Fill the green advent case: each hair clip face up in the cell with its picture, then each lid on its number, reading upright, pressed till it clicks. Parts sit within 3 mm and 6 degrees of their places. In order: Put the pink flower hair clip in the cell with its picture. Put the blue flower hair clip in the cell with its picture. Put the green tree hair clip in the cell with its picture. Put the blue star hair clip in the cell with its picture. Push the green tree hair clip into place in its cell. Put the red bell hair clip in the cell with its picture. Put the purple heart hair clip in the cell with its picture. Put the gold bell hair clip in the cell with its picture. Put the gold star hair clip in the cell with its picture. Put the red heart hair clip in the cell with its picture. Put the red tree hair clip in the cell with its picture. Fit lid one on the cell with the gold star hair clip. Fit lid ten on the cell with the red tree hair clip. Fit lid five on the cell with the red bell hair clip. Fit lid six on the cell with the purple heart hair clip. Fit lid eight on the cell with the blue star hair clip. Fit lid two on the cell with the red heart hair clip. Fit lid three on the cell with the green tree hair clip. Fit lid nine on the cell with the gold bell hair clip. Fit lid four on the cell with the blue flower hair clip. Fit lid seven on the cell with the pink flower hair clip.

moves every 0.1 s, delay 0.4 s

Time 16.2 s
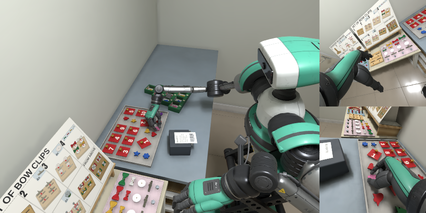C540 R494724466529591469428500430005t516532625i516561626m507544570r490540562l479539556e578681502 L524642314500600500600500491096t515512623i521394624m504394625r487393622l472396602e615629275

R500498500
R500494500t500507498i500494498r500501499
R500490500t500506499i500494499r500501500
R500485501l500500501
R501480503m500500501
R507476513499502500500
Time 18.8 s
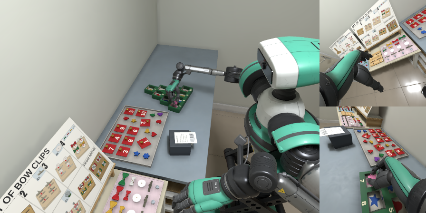C540 R523716517524590464417500444005t515532625i516561626m507544568r490542560l479540554e608670522 L524642314500600500600500491096t515512623i521394624m504394625r487393622l472396602e615629275

R499511500
R500511500
R500509500
R500506500
R500504500
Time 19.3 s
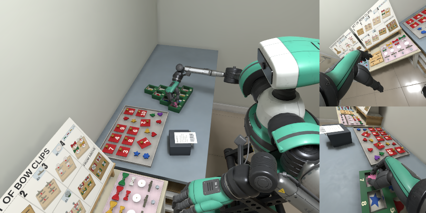C540 R523719517524590464417500445005t515532625i516561626m507544568r490542560l479540554e607671521 L524642314500600500600500491096t515512623i521394624m504394625r487393622l472396602e615629275

R500502500
R500501500
hold
hold
Rt500506499i500495499r500499501l500500501
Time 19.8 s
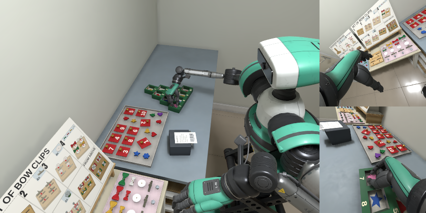C540 R523723517524590464417500445005t515532625i516561626m507544568r490542560l479540554e606673520 L524642314500600500600500491096t515512623i521394624m504394625r487393622l472396602e615629275

Rt500502499i500499499m500500502r500500502l500500502
Rt500499500i500502500m499500505r500500502l500498503
Rt500498500i500503500m499500505r500500502l500498503
Rt500497500i500504500m500499503r499500502l500499503
Ri499503500m500500502
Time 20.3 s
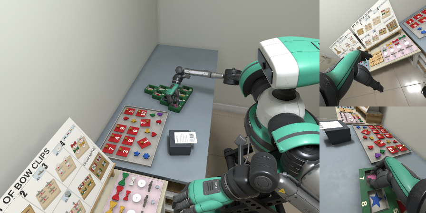C540 R522723517524590464417500445005t515532625i515561626m507544568r490541560l479540555e606673520 L524642314500600500600500491096t515512623i521394624m504394625r487393622l472396602e615629275

Ri499503500r500500502
Ri499503500
R500499500i499503500
R500496500r500499501
R500492499i499503501e502494504
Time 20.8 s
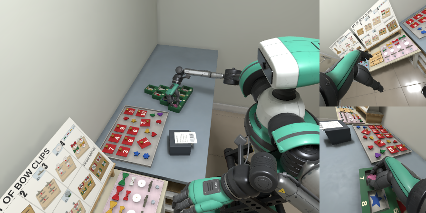C540 R523723517524590464417500445008t515529624i515563625m506543574r490541564l478539559e606673520 L524642314500600500600500491096t515512623i521394624m504394625r487393622l472396602e615629275

R500489499r500499501
R500490500
Ri500499500
hold
R500500500
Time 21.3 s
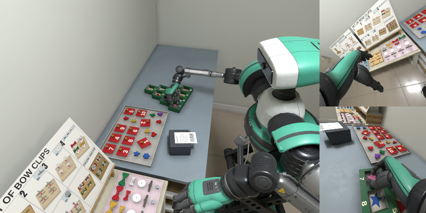C540 R523721517524590464417500445010t515529624i515565625m506543574r490540565l478539559e607672521 L524642314500600500600500491096t515512623i521394624m504394625r487393622l472396602e615629275

hold
R500497500
R500492500
R499484497
R496476492
R492472481
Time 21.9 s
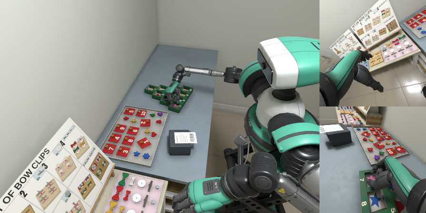C540 R523720517524590464417500445010t515529624i515565626m506543574r490540566l478539559e607671521 L524642314500600500600500491096t515512623i521394624m504394625r487393622l472396602e615629275

R486472468
R481478457500501501500
R478485451
R478492449
R478496448
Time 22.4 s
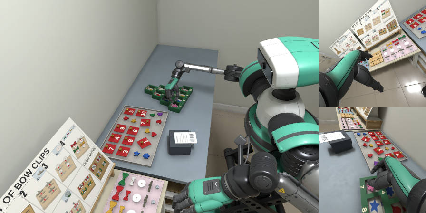C540 R520709511524590464417501445010t515529624i515565626m506543574r490540566l478539559e607668523 L524642314500600500600500491096t515512623i521394624m504394625r487393622l472396602e615629275

R477498448
R477499448499501500500
R478500448
R478500448500501501500
R478500448500501501500
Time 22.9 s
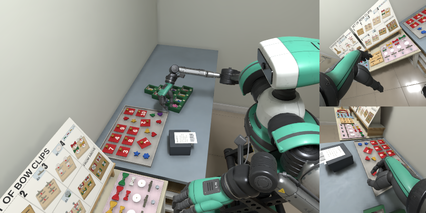C540 R509704486524590464416500445010t515529624i515565626m506543574r490540566l478539559e600672519 L524642314500600500600500491096t515512623i521394624m504394625r487393622l472396602e615629275

R478499448
R478500448500501501500
R478500449
R479502449
R479504449
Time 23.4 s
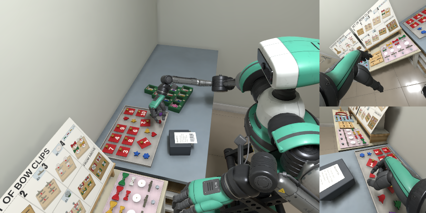C540 R498703458523590464416500446010t515529624i515565626m506543574r490540566l478539559e587679510 L524642314500600500600500491096t515512623i521394624m504394625r487393622l472396602e615629275

R479510450500501501500
R480516453
R485522463
R490525476500501501500
R495524488
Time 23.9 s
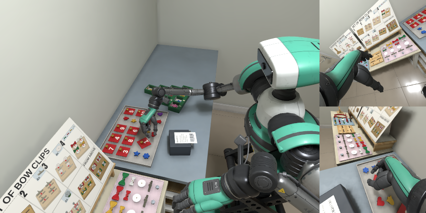C540 R486705431523590464415500447010t515529624i515565626m506543574r490540566l478539559e572682495 L524642314500600500600500491096t515512623i521394624m504394625r487393622l472396602e615629275

R499519496
R500511500
hold
hold
hold
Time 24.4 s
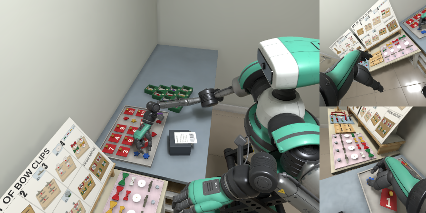C540 R480716417522590463415499447010t515529624i515565626m506543574r490540566l478539559e565684483 L524642314500600500600500491096t515512623i521394624m504394625r487393622l472396602e615629275

R501505500
R501510500
R502512500
R501511499e501502501
R501509499e500501501
R500507500
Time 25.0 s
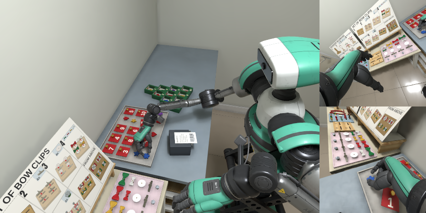C540 R480719417521590463415499448010t515529624i515565626m506543574r490540566l478539559e566685482 L524642314500600500600500491096t515512623i521394624m504394625r487393622l472396602e615629275

R500504501
hold
hold
Rt500503500i501495500
Rt500505500i501494500
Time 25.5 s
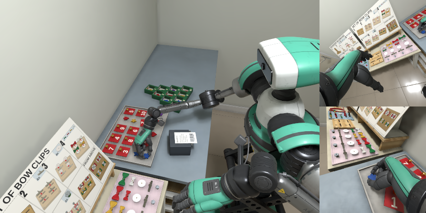C540 R480724417522590463415499448010t515529624i515565626m506543574r490540566l478539559e567686482 L524642314500600500600500491096t515512623i521394624m504394625r487393622l472396602e615630275

Ri501493500
Rt499505500i500492499
Rt499500500
Rt500505499i501493498m500500499
R500502500500500499500t500507498i501492497m500500497r500500497l501501498
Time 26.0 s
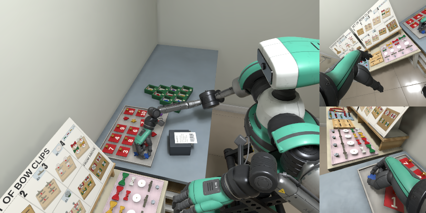C540 R480724417521590463415499448006t516532625i516562626m506543574r490540566l478539559e567686482 L524642314500600500600500491096t515512623i521394624m504394625r487393622l472396602e615630275

hold
Rm500500497r500500497l501501497
R501502500500500500500m500500497r500500497
Rm500500497l500500498
hold
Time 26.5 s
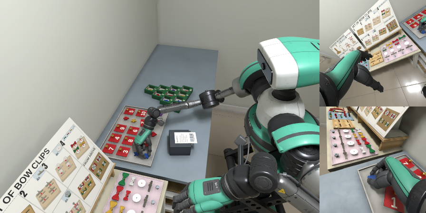C540 R480723417522590463415499448005t515531625i516560626m506544572r490540564l479539558e567686482 L524642314500600500600500491096t515512623i521394624m504394625r487393622l472396602e615630275

Rm500500497r500501498l500501498
hold
hold
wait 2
R501501500
R501500500
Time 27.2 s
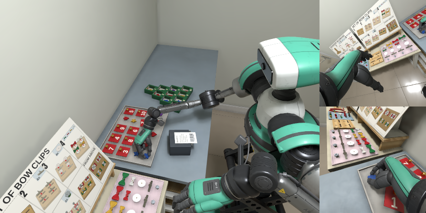C540 R480723417522590463415499448005t515531625i515560626m506544567r490541559l479541554e567686482 L524642314500600500600500491096t515512623i521394624m504394625r487393622l472396602e615630275

R501498500
R500494500
R500490500t500506498i501494498
R500484501m500500501
R501480505500502500500r499500501l500499501
R503476517500506500500
R507477531500509500500
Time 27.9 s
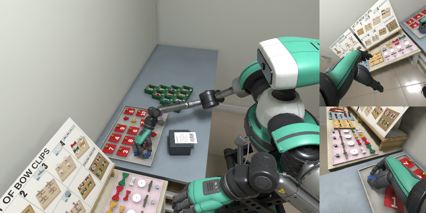C540 R481723417522590463415499448005t515531625i516560626m506544567r490541559l479541554e567686482 L524642314500600500600500491096t515512623i521394624m504394625r487393622l472396602e615630275

R511483545499511500500
R513490552499512499500
R514495555500513499500
R513497555500513499500
R514499555500513500500i501493498
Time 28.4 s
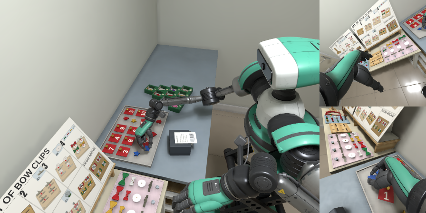C540 R482713423519590462411499454006t515531625i516560626m506544567r490541560l478540555e569684489 L524642313500600500600500491096t515512623i521394624m504394625r487393622l472396602e615630275

R514499555500513500500t501507498i501492498r500501499l501500499
R514500556500513500500m500500499
R513500556500513499500l500501499
R514500555500512499500e530483523
R514500555500512499500t501506498i501494498
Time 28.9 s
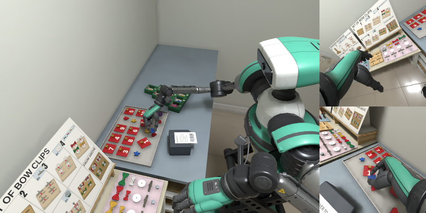C540 R488710451509590458403499476005t515531625i516560626m506544567r490541560l478540555e586683505 L524642314500600500600500491096t515512623i521394624m504394625r487393622l472396602e615630275

R514500555500513500500m500500501l501500501
R514500555500513500500r500500501
R514500555501513500500
R514500555501513499500
R514500554500513499500
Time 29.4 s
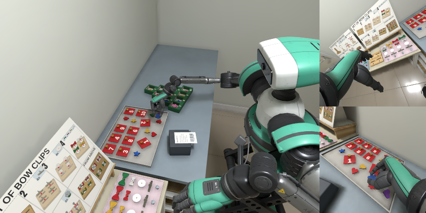C540 R495710480500590456400500499006t515531625i516559626m506544567r490542559l478541554e602676518 L524642314500600500600500491096t515512623i521394624m504394625r487393622l472396602e615630275

R514501554500513500500
R513503552500512500500
R513505549500512499500
R511507541500510499500
R508510530501508499500
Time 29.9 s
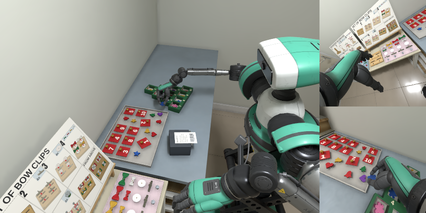C540 R502710509490590458403500523006t515530624i516559626m506544567r490542560l479541555e615667524 L524642314500600500600500491096t515512623i521394624m504394625r487393622l472396602e615630275

R504511516
R501510505
R500506500
hold
hold
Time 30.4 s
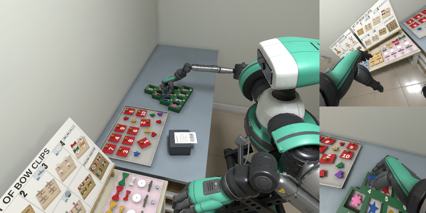C540 R507713532482590460409500541006t515530624i516559626m506544567r490542560l479541555e621666524 L524642314500600500600500491096t515512623i521394624m504394625r487393622l472396602e615630275

hold
R500504499
R500508499500501501500
R500511499
R500512499
R500512499
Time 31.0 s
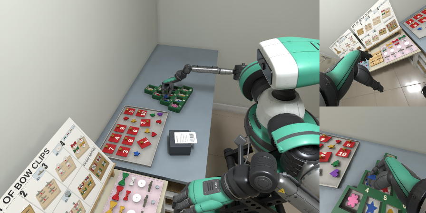C540 R507716533482590461409500542006t515530624i516559626m506544567r490542560l479541555e621667523 L524642314500600500600500491096t515512623i521394624m504394625r487393622l472396602e615630275

R500510499
R500507500
R501505500
hold
R500501500
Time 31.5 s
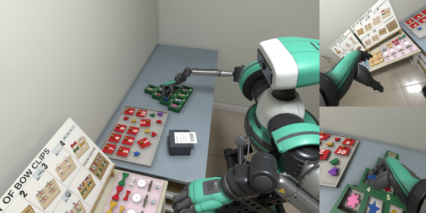C540 R507721533481590461410500543006t515530624i516559626m506544567r490542560l479541555e621670522 L524642314500600500600500491096t515512623i521394624m504394625r487393622l472396602e615630275

hold
hold
R500500500499500500500t500506499m500500501
Rt500505499i500497499m500500502r500499501l500499501
Rt500501500i500502500m500499504r500498503l500500502
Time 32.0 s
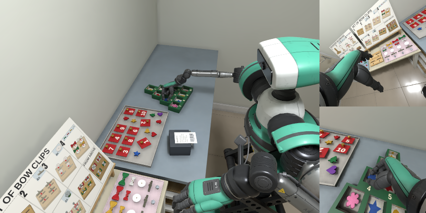C540 R507723533481590461410500543006t515531624i516559626m506544567r490542560l479541555e620671522 L524642314500600500600500491096t515512623i521394624m504394625r487393622l472396602e615630275

Rt500499500i499505500m500499504r500498504l500500503
Ri499505500m500499504
Rt500498500m500500502r500500502
R500500500t500498500i499504500m500501502r500501502l500499501
Rt500497500
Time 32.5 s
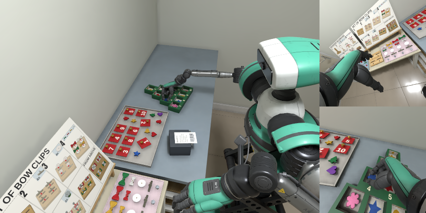C540 R507723533481590460410500543006t515531624i516560626m507544570r490541562l478540556e620671522 L524642314500600500600500491096t515512623i521394624m504394625r487393622l472396602e615630275

Ri499505500
R500498500l501500501
R500495500t500496501i499506501
R500491500l501500501
R500489500t500499500
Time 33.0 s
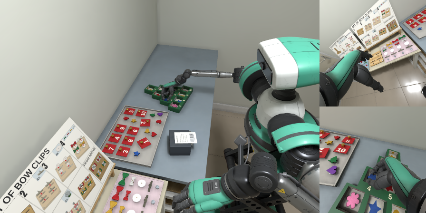C540 R507723533481590460410500543007t515531624i515562625m507544574r490540566l478540558e620671521 L524642314500600500600500491096t515512623i521394624m504394625r487393622l472396602e615630275

R500492500t501506499i501496499m500500498r500500498l500500499
R500496500t500502500i500498500m499500500r500499500l500499500
hold
Rm500500501r500500501l500500501
Rt500496500i500503500
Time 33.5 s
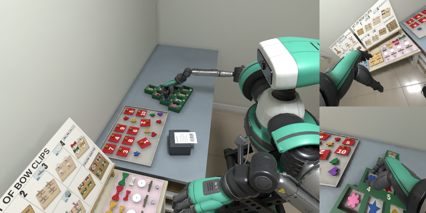C540 R507720533481590460410500543013t515527625i515567626m507544574r490540566l479539559e621670522 L524642314500600500600500491096t515512623i521394624m504394625r487393622l472396602e615630275

R500496500t500495500i500503500
R500491499501501500500t500496500i500503500
R498486496503504499500
R495482491505508497500
R490483482506511496500
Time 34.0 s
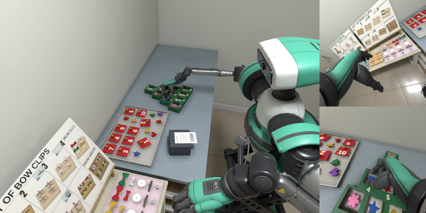C540 R507719533481590460410500543012t515528624i515566625m506544574r490540566l479539560e621670522 L524642314500600500600500491096t515512623i521394624m504394625r487393622l472396602e615630275

R485485473507513495500
R482490469508514494500
R482494468508515494500
R481497467507516494500
R481498466507515493500
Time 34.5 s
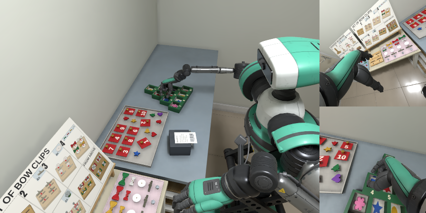C540 R505712527481593469416500554016t515525624i515568626m506544574r490540567l479539560e621665524 L524642314500600500600500491096t515512623i521394624m504394625r487393622l472396602e615630275

R480500465507515492500
R481503465507515492500
R482506467506514492500
R484509471505513492500
R488513478504511493500
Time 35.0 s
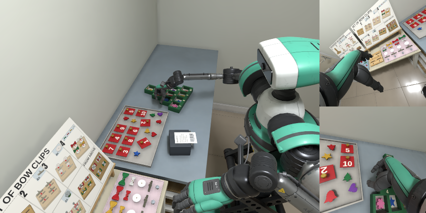C540 R495710511486598487433501575016t515525624i515568626m506544574r490540566l479539560e604672521 L524642314500600500600500491096t515512623i521394624m504394625r487393622l472396602e615630275

R493515486503509495500
R497513494502505497500
R499510498
hold
R500502500500500500500
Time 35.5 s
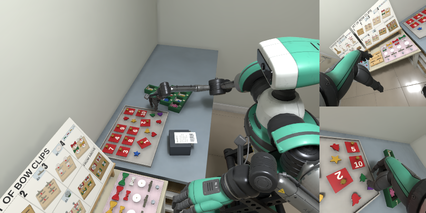C540 R488715497497600498453501588016t515525625i515568626m506544574r490540567l479539560e582681505 L524642314500600500600500491096t515512623i521394624m504394625r487393622l472396602e615630275

hold
hold
R501505501
R502511501
R503514502
R503514501
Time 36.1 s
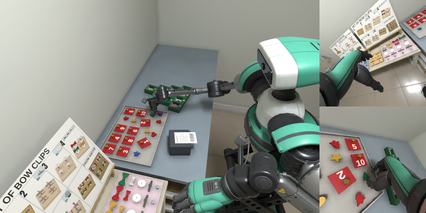C540 R487718497499600499456500590016t515525625i515568626m506544574r490540567l479539560e579682502 L524642314500600500600500491096t515512623i521394624m504394625r487393622l472396602e615630275

R502511501
R501507500
R500504500
hold
hold
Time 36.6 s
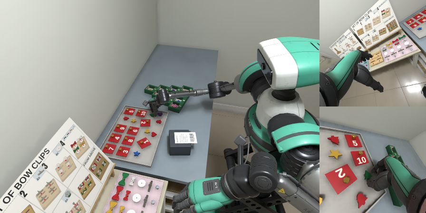C540 R488724497499600499456500590016t515525625i515568626m506544574r490540567l479539560e581684502 L524642314500600500600500491096t515512623i521394624m504394625r487393622l472396602e615630275

R500500500
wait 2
Rt500506500i500494500
hold
Rt500506500i500494500
Rt500501499i500497499
Rt500503499i500496499m500500498r500500498l500500499
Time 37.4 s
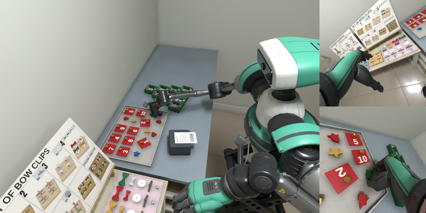C540 R488726497499600499456500590016t515525625i515568626m506544574r490540567l479539560e581684501 L524642314500600500600500491096t515512623i521394624m504394625r487393622l472396602e615630275

Rm500500497r500500497l500500498
hold
Rm500499498r500501498l501500498
hold
hold
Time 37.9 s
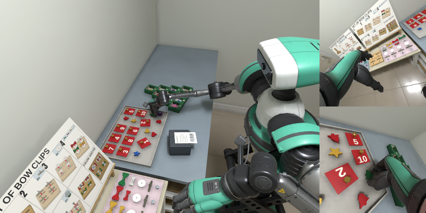C540 R488726497499600499456500590010t515528624i515564626m506544573r490540566l478539559e581684501 L524642314500600500600500491096t515512623i521394624m504394625r487393622l472396602e615630275

R500499500
R500497500
R500494500
R500491500
R500486500
R501480501e498492506
R502475509500501499500
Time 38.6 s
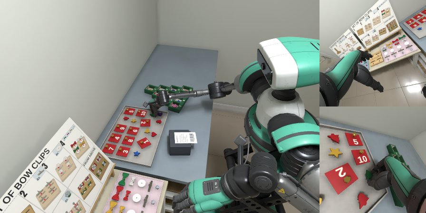C540 R488725497499600499456500590010t515528624i515564626m507543571r490541563l479539557e581684502 L524642314500600500600500491096t515512623i521394624m504394625r487393622l472396602e615630275

R504474520501502498500
R507479534501503496500
R509485547500504495500
R511491554500505495500
R512495556500505495500
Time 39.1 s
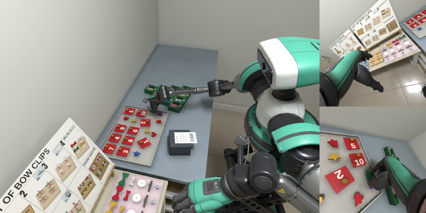C540 R488717499499600499456500590010t515528624i515564626m507543571r490541563l479539557e580681504 L524642314500600500600500491096t515512623i521394624m504394625r487393622l472396602e615630275

R512498555500504495500
R512499555500504495500
R512500555501505495500e502486510
R512501554501505495500e499486508
R511502553501504495500e496488506
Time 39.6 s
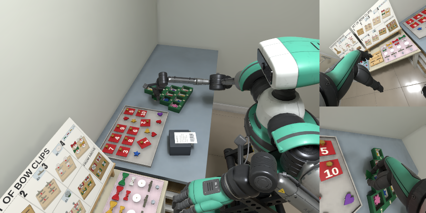C540 R493710522507600500463503593010t515528624i515564626m507543571r490541563l479539557e583675511 L524642314500600500600500491096t515512623i521394624m504394625r487393622l472396602e615630275

R511505550500504495500e493490502
R509508542500504496500
R506510531501503497500
R504511516
R501510505501500500500
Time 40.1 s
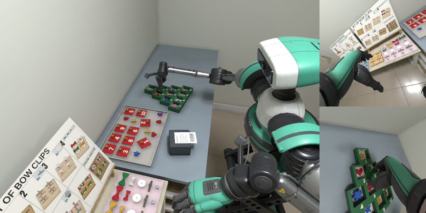C540 R499710551517599499471506595010t515529624i515564626m507543571r490541563l479539557e583669515 L524642314500600500600500491096t515512623i521394624m504394625r487393622l472396602e615630275

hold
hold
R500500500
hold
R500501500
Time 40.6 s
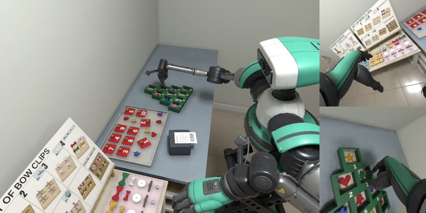C540 R502715564522598498475508597010t515529624i515564626m507543571r490541563l479539557e580667514 L524642314500600500600500491096t515512623i521394624m504394625r487393622l472396602e615630275

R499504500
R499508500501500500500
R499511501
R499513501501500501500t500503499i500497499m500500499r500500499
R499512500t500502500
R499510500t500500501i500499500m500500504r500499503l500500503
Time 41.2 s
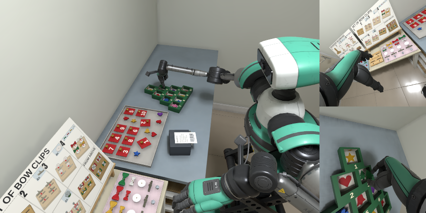C540 R502717564521598498475507597010t515529624i515564626m507543571r490541563l479539557e580667514 L524642314500600500600500491096t515512623i521394624m504394625r487393622l472396602e615630275

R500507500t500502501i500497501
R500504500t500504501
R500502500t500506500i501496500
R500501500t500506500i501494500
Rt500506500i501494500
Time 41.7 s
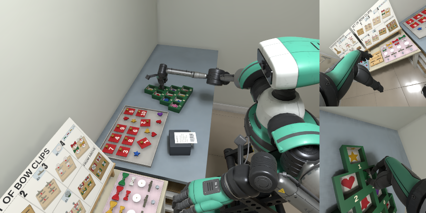C540 R502723565521598499475506597004t515532624i516560625m507543571r490541563l479539557e579669512 L524642314500600500600500491096t515512623i521394624m504394625r487393622l472396602e615630275

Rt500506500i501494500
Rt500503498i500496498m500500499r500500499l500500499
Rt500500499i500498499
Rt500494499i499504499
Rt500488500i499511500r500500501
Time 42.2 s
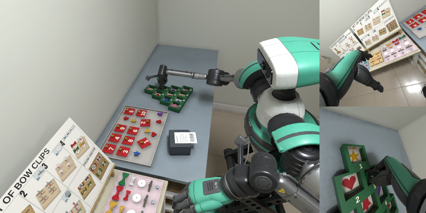C540 R502724565520598499475506597000t515539625i516555626m507543574r490540566l479539560e579669512 L524642314500600500600500491096t515512623i521394624m504394625r487393622l472396602e615630275

Rt500486500i499513500m500500501l500500501
hold
hold
hold
hold
